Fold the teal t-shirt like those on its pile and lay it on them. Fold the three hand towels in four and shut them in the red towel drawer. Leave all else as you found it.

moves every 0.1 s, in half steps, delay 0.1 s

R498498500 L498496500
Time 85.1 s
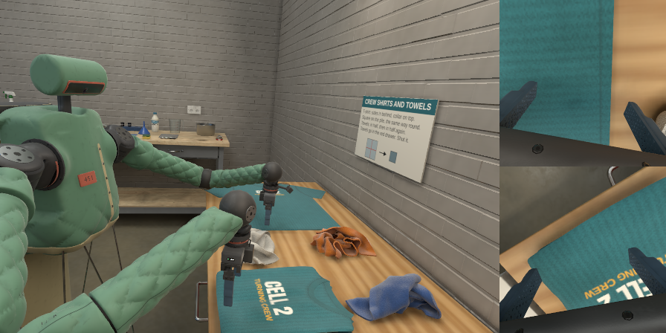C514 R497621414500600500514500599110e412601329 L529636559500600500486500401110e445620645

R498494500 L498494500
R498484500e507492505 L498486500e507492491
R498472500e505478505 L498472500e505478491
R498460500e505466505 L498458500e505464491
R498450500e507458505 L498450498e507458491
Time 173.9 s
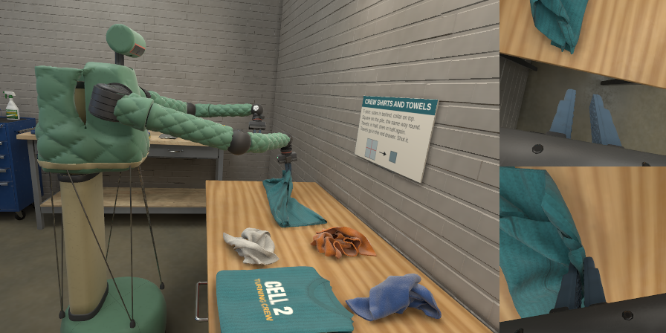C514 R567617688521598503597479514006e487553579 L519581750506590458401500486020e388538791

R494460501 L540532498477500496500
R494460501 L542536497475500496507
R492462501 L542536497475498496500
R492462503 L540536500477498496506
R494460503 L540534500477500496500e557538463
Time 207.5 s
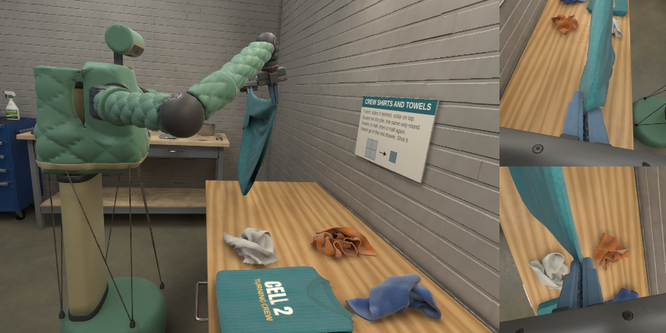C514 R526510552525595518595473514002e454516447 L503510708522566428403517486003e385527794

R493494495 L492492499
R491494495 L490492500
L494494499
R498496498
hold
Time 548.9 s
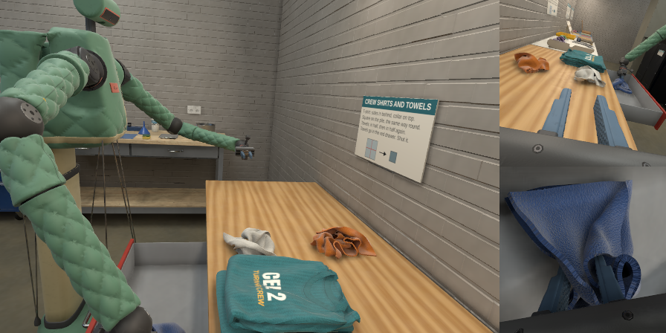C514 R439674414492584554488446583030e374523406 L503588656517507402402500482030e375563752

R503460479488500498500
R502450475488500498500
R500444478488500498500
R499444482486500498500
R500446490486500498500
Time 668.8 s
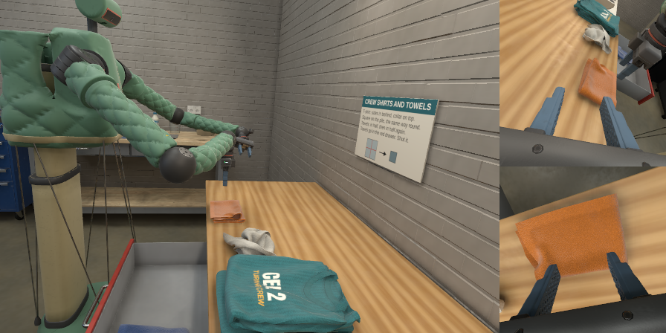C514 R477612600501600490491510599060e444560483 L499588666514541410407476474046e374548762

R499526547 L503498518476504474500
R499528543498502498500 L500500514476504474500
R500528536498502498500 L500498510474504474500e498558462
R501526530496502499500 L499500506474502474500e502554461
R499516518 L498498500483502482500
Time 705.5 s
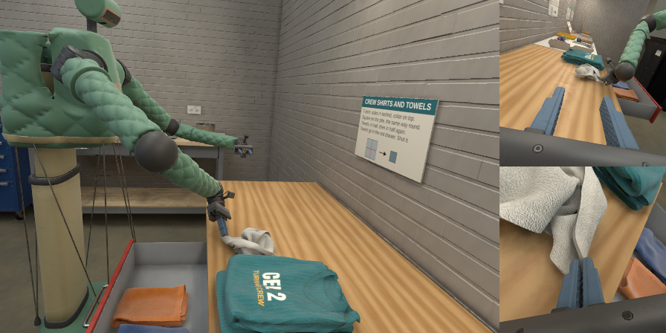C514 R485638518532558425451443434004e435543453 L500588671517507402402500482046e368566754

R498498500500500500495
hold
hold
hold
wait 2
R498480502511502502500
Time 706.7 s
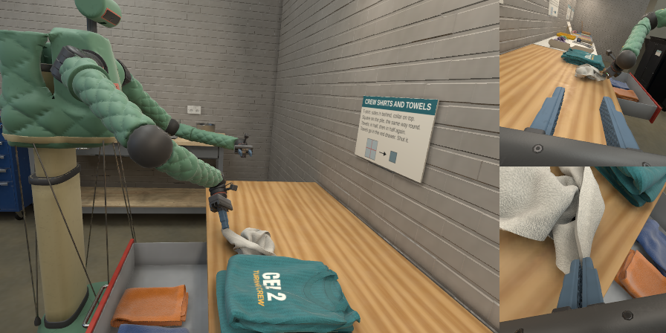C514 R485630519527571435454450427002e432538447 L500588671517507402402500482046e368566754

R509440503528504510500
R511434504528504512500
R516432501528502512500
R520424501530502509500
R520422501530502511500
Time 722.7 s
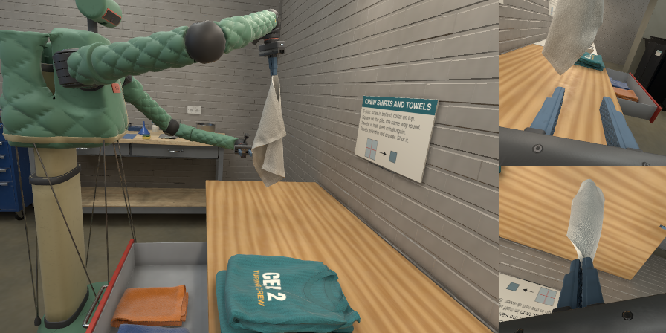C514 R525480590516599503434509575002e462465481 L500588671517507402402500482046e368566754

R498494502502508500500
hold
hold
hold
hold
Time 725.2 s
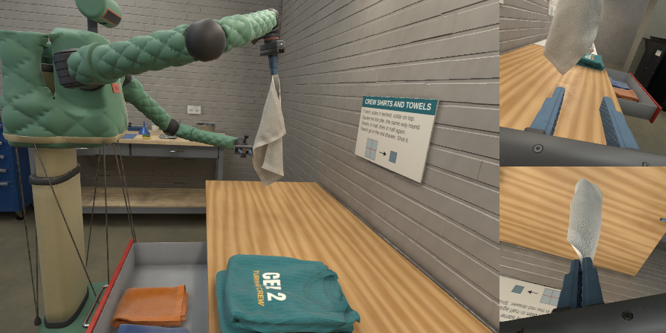C514 R525480591517599503439508578002e462464481 L500588671517507402402500482046e368566754

hold
hold
hold
hold
hold
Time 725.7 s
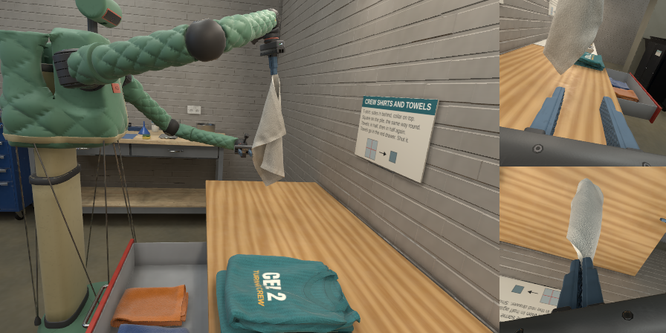C514 R525480591517599503439508578002e462464481 L500588671517507402402500482046e368566754

hold
hold
hold
hold
hold
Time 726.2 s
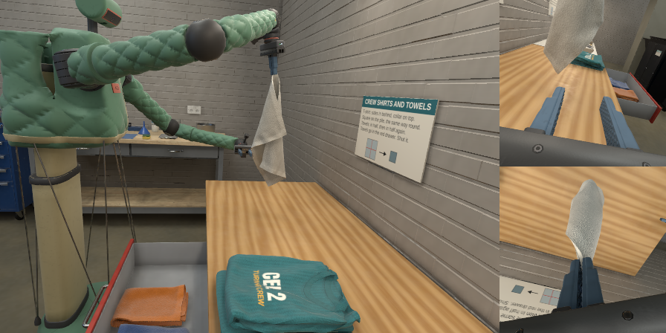C514 R525480591517599503439508578002e462464481 L500588671517507402402500482046e368566754

hold
hold
hold
hold
hold
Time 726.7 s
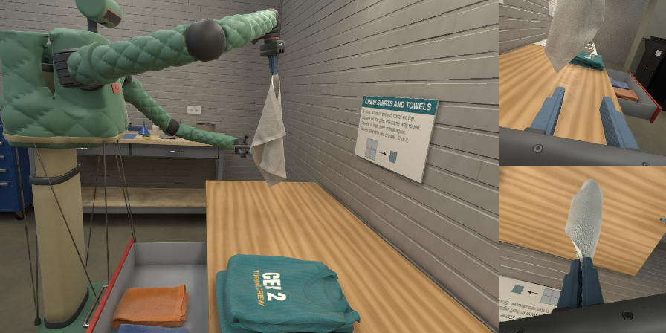C514 R525480591517599503439508578002e462464481 L500588671517507402402500482046e368566754

hold
hold
hold
hold
hold
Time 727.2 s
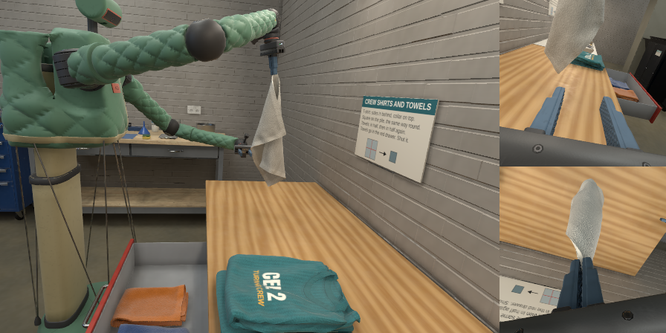C514 R525480591517599503439508578002e462464481 L500588671517507402402500482046e368566754

hold
hold
hold
hold
hold
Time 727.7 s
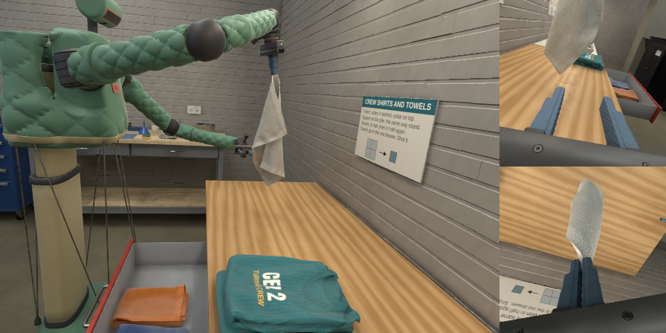C514 R525480591517599503439508578002e462464481 L500588671517507402402500482046e368566754

hold
hold
hold
hold
hold
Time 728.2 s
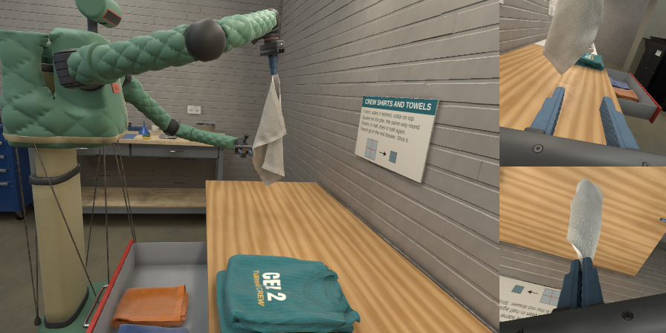C514 R525480591517599503439508578002e462464481 L500588671517507402402500482046e368566754

hold
hold
hold
hold
hold
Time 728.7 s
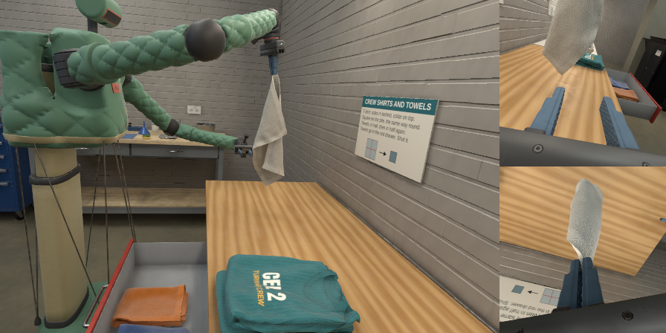C514 R525480591517599503439508578002e462464481 L500588671517507402402500482046e368566754

hold
hold
hold
hold
hold
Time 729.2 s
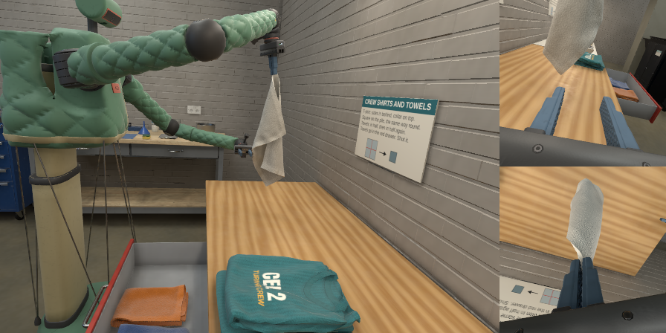C514 R525480591517599503439508578002e462464481 L500588671517507402402500482046e368566754

hold
hold
hold
hold
hold
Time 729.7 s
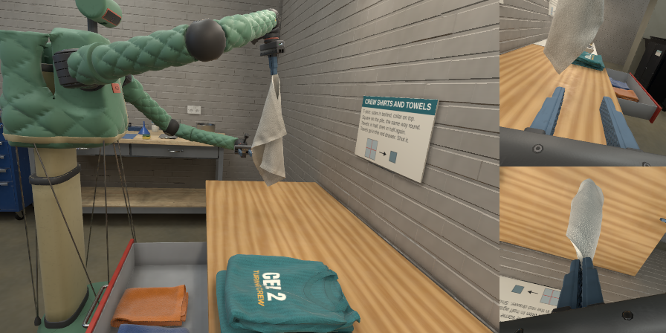C514 R525480591517599503439508578002e462464481 L500588671517507402402500482046e368566754

hold
hold
hold
hold
R497496496500506500500
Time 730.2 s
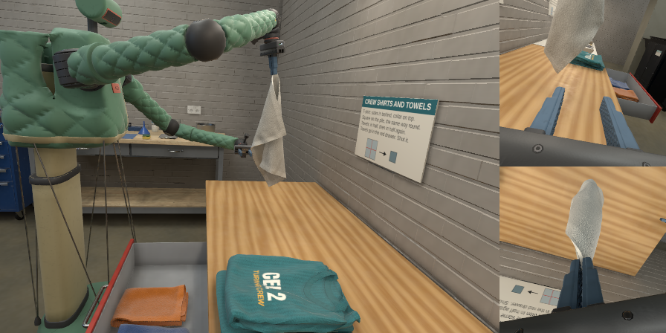C514 R525480591517599503439508578002e462464481 L500588671517507402402500482046e368566754

R497496496502510500500
R495496497502514500500
R495498497502516500500
R497498496504518499500
R497496496504520499500
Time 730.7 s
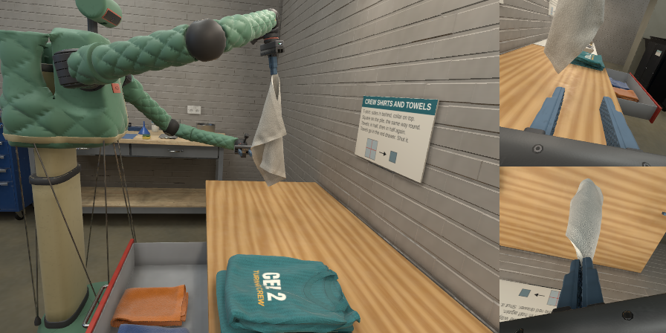C514 R525480591517599502446507584002e462464481 L500588671517507402402500482046e368566754

R497496496504522501500
R497496496504524501500
R497498496504528501500
R497498496506530499500
R497496496506530499500
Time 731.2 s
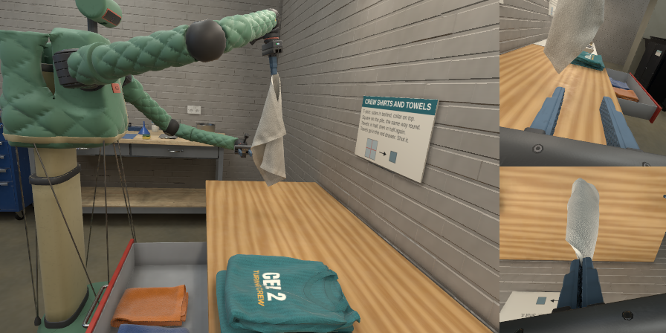C514 R525480591517599502464504593002e462464481 L500588671517507402402500482046e368566754

R497496496506530501500e506502513
R497496496506532501500
R495498497506534501500
R495498497506534501500
R498496498506534501500
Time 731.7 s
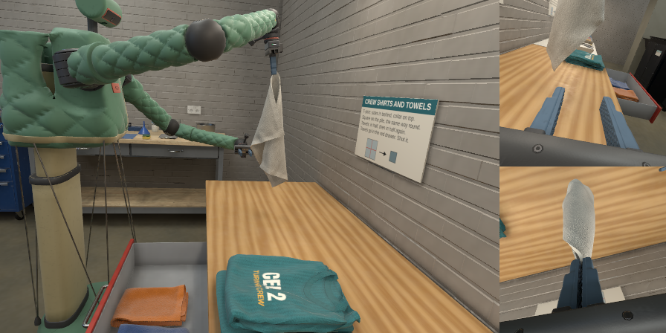C514 R525480591517599503492499600002e462464481 L500588671517507402402500482046e368566754

R498496498506534501500
R497496496506534501500e506500515
R497496496506534499500
R497496496506534499500
R495496497506534501500
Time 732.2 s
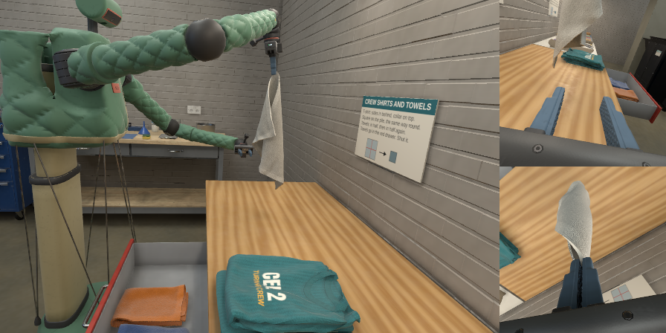C514 R525480591517599503522494597002e462464481 L500588671517507402402500482046e368566754

R497496496506532501500
R497498496506530501500
R497498496504530501500
R497496496504528501500e506502515
R498496498504526499500
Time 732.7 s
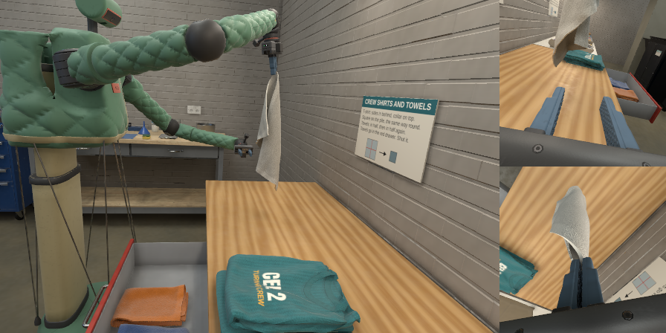C514 R525480591517599503549489587002e462464481 L500588671517507402402500482046e368566754

R495496497504524499500
R495496497504520499500
R497496496504518499500
R497498496504518501500
R497498496504516501500
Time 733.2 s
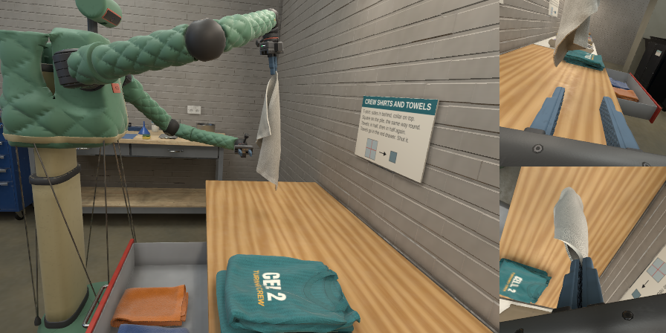C514 R525480591517598502565487575002e462464481 L500588671517507402402500482046e368566754

R498498498502512500500
R498496498
hold
hold
hold
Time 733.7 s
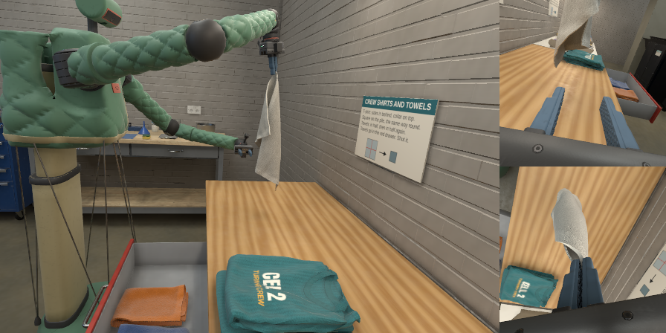C514 R525480591517598502571486569002e462464481 L500588671517507402402500482046e368566754

hold
R497498496500502500500
hold
R497496496
hold
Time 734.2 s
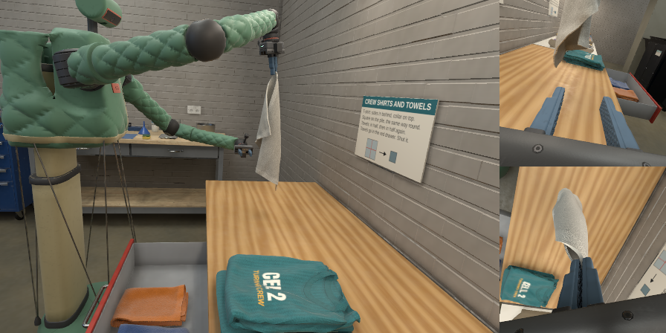C514 R525480591517599502572486568002e462464481 L500588671517507402402500482046e368566754

hold
hold
hold
hold
hold
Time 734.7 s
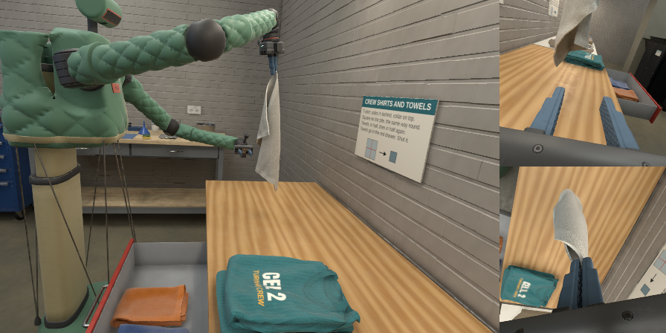C514 R525480591517599502572486568002e462464481 L500588671517507402402500482046e368566754

hold
hold
hold
hold
hold
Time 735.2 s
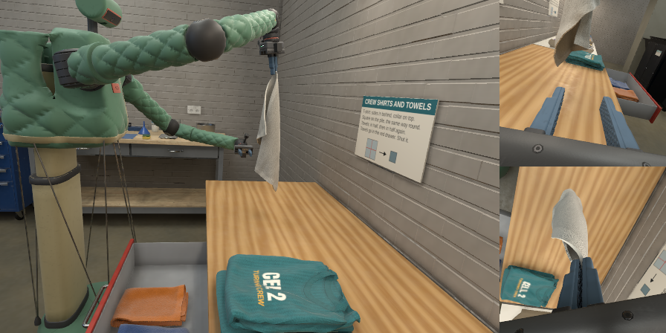C514 R525480591517599502572486568002e462464481 L500588671517507402402500482046e368566754

hold
hold
hold
hold
hold
hold
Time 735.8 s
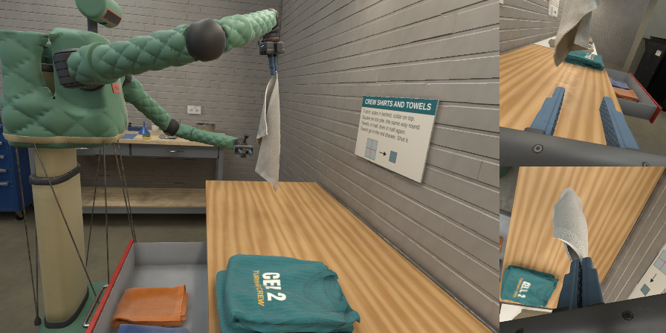C514 R525480591517599502572486568002e462464481 L500588671517507402402500482046e368566754

hold
hold
hold
hold
hold
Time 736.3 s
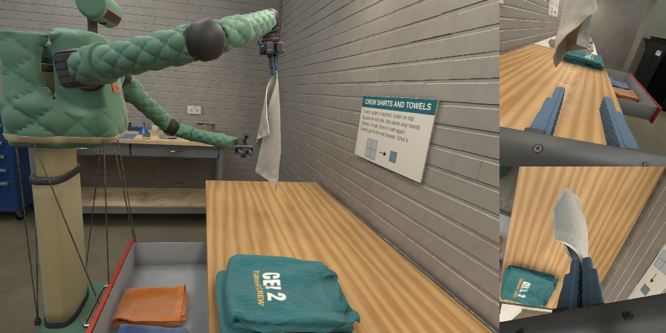C514 R525480591517599502572486568002e462464481 L500588671517507402402500482046e368566754

hold
hold
hold
hold
hold
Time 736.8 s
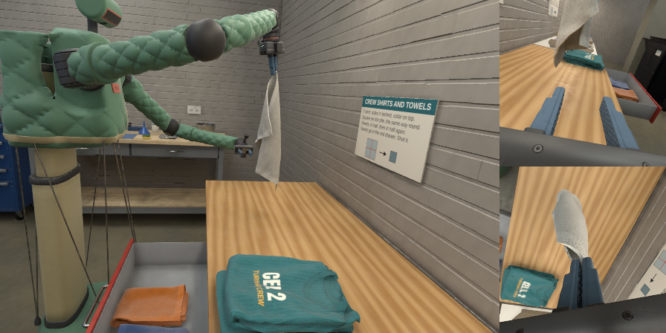C514 R525480591517599502572486568002e462464481 L500588671517507402402500482046e368566754

hold
hold
hold
hold
hold
hold
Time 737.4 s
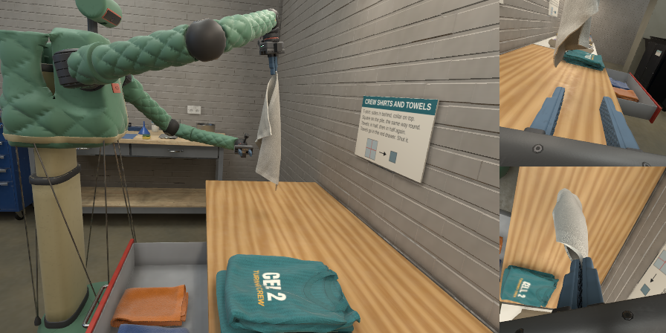C514 R525480591517599502572486568002e462464481 L500588671517507402402500482046e368566754

hold
hold
hold
hold
hold
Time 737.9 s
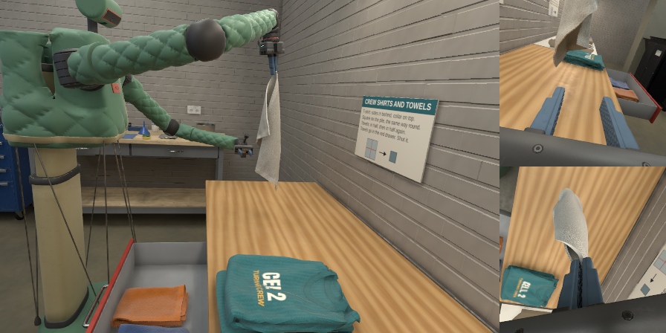C514 R525480591517599502572486568002e462464481 L500588671517507402402500482046e368566754

hold
hold
hold
hold
hold
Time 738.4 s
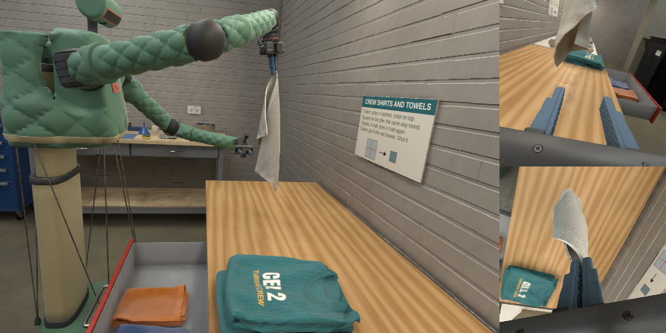C514 R525480591517599502572486568002e462464481 L500588671517507402402500482046e368566754

hold
hold
hold
L519492467498504500503
L538488435496510499496
L546486420494514499500e590522431
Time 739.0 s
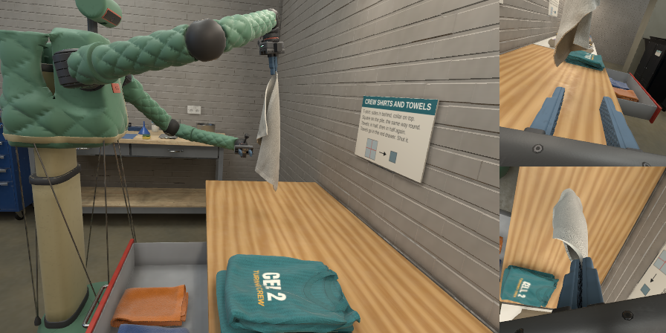C514 R525480591517599502572486568002e462464481 L502588669516506402401499483046e370567752

L544488422494514499492e588514431
L541486425494512499500e584512432
L534486424494512501500e580512428
L530486422494512501500e578510429
Re504500512 L530484420496512499497e577506425
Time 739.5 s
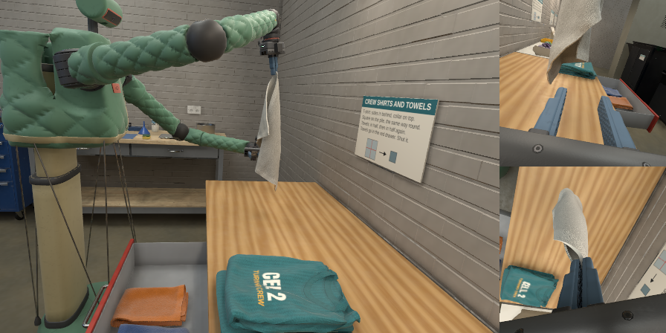C514 R525480591517599502572486568002e462464481 L513586650504500400400499496041e388571738

L529486418496512499500e575504423
L528486421496512499500e572502422
L521490428496510501500e562508421
L516488435496510501500e549518415
L508490446496508501500
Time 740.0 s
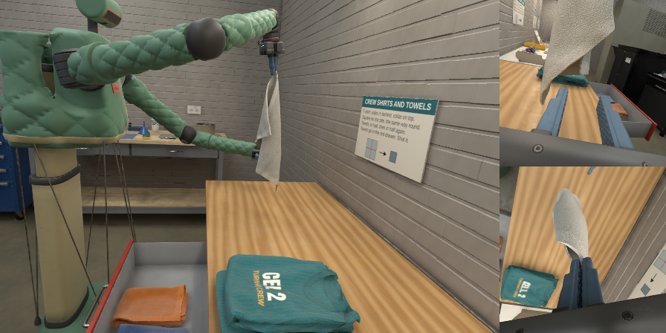C514 R525480591517599502572486568002e462463481 L521583630493495400400499507038e403572722

L501492455498504498503
L499490466498502498500
L498492472498502500500
L497496484498502500496
hold
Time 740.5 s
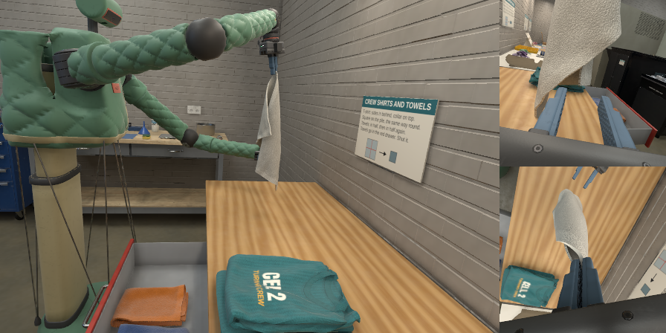C514 R525480591517599502572486568002e462463481 L522581618489493401401500511041e407575712

L498498500
hold
hold
hold
hold
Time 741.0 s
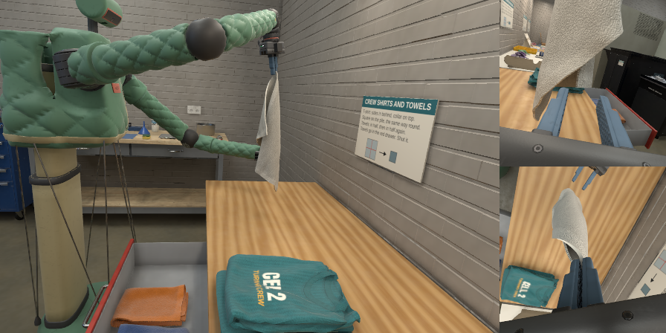C514 R525480591517599502572486568002e462463481 L523581617488492401401500512037e408575711

hold
L497496505
hold
hold
hold
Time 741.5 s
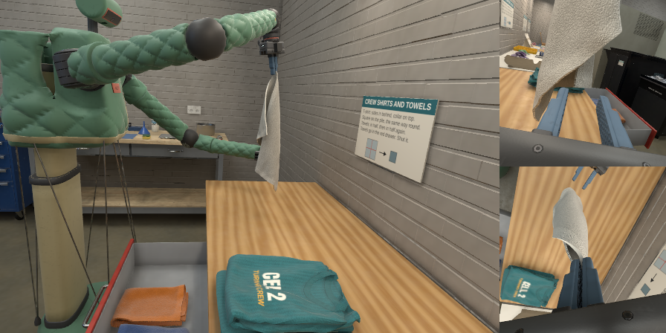C514 R525480591517599502572486568002e462463481 L522581618488492401401500512037e407575712

hold
hold
hold
hold
hold
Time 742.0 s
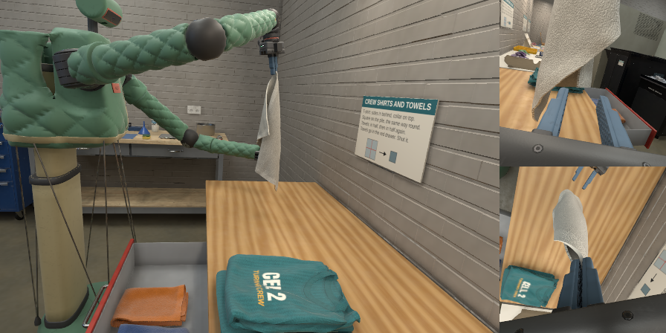C514 R525480591517599502572486568002e462463481 L522581618488492401401500512037e407575711

hold
hold
hold
hold
hold
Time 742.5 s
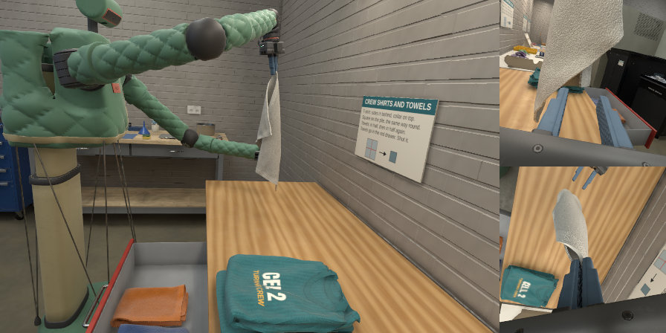C514 R525480591517599502572486568002e462463481 L522581618488492401401500512037e407575711

hold
hold
hold
hold
hold
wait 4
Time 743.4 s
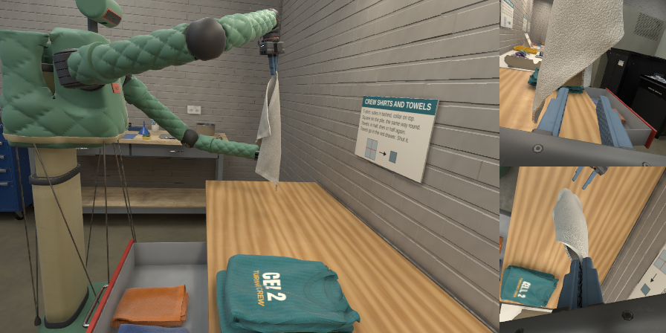C514 R525480591517599502572486568002e462463481 L522581618488492401401500512037e407575711

hold
hold
hold
hold
hold
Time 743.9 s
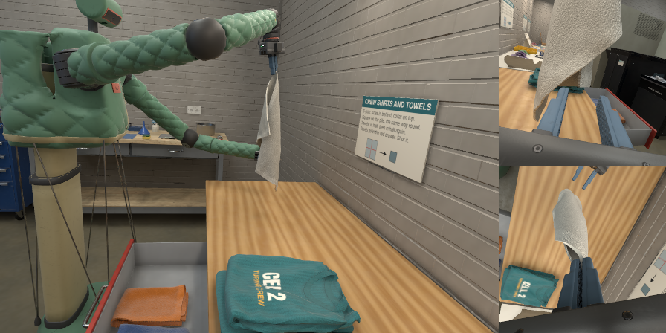C514 R525480591517599502572486568002e462463481 L522581618488492401401500512037e407575711

hold
hold
hold
hold
hold
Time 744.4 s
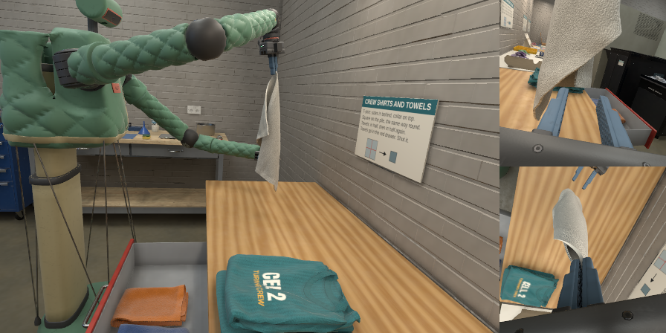C514 R525480591517599502572486568002e462463481 L522581618488492401401500512037e407575711

hold
hold
hold
hold
hold
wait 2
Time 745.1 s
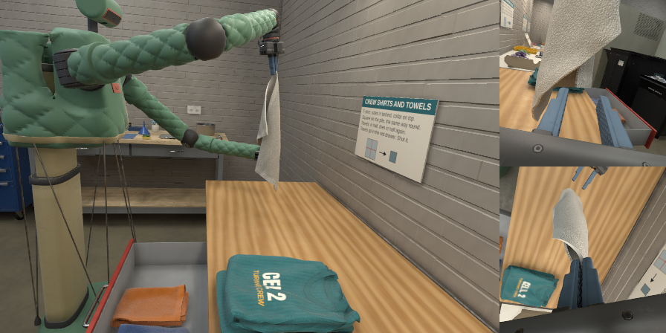C514 R525480591517599502572486568002e462463481 L522581618488492401401500512037e407575711

hold
hold
hold
hold
hold
